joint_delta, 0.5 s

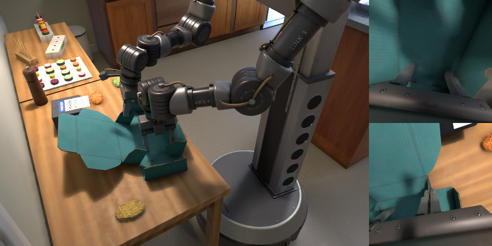R joints 16 1 -26 84 -11 -86 42, 526 -111 66, 25 -2 -97, -7 -100 0, 3. L joints 24 -5 -30 63 -56 -87 -10, 456 45 15, 1 9 -100, -100 9 0, 75. Torso joints 859. Base. Camera 625 727 707, -27 -71 -65, -93 37 -2

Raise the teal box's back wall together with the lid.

R452553406559538531554502 L507515455487537537509499 T499 B500500500
